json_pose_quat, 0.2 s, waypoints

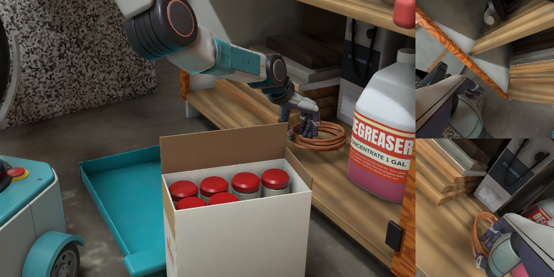R 524 -550 166, 4 -3 -100, 77 -63 5, 23, tips 14 32 120, 20 72 123, 3 67 123, -12 69 120, -28 71 108. L 638 -120 484, 0 0 -100, -100 0 0, 93, tips 15 10 122, 21 -103 119, 4 -105 123, -13 -106 119, -28 -102 98. Camera -668 -735 737, 85 30 -44, 33 -95 -1
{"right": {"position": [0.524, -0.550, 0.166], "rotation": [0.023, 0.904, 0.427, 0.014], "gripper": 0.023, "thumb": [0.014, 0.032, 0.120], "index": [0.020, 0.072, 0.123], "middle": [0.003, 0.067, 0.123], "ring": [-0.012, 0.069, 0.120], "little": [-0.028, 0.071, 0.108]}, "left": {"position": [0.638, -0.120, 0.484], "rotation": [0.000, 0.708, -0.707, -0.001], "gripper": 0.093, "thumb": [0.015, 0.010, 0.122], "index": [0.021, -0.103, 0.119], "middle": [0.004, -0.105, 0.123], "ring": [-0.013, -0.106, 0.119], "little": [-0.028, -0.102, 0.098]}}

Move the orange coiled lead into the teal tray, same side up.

{"right": {"position": [0.517, -0.538, 0.168], "rotation": [0.027, 0.904, 0.427, 0.015], "gripper": 0.008, "thumb": [0.018, 0.066, 0.102], "index": [0.020, 0.053, 0.119], "middle": [0.004, 0.052, 0.116], "ring": [-0.012, 0.061, 0.117], "little": [-0.028, 0.073, 0.108]}}
